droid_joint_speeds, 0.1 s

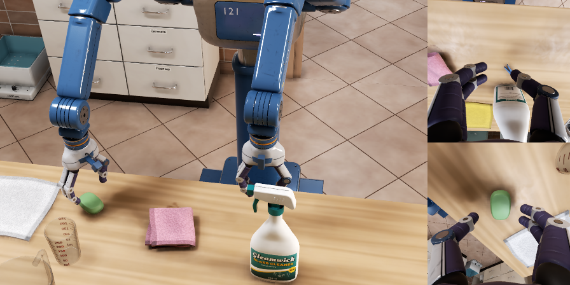R joints 124 14 76 -11 -46 28, 623 -329 67, 1 0 -100, 85 -53 1, 72, tips 0 -44 146, 12 45 146, -12 44 147. L joints 130 -16 75 12 -53 -85, 624 110 126, 0 0 -100, 0 100 0, 40, tips 0 30 145, 12 -28 147, -12 -28 147. Torso joints 778. Camera 1586 227 1113, -73 -17 -66, -19 98 -5

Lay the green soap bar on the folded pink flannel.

[-0.01, 0.01, -0.01, 0.00, 0.00, -0.01, 0.42, 0.000, 0.000, 0.000, 0.000, 0.000, 0.000, 0.000, 0.000, 0.000, 0.00, -0.01, -0.01, 0.00, -0.01, 0.01, 0.68, 0.000, 0.000, 0.000, 0.000, 0.000, 0.000, 0.000, 0.000, 0.000, 0.000]
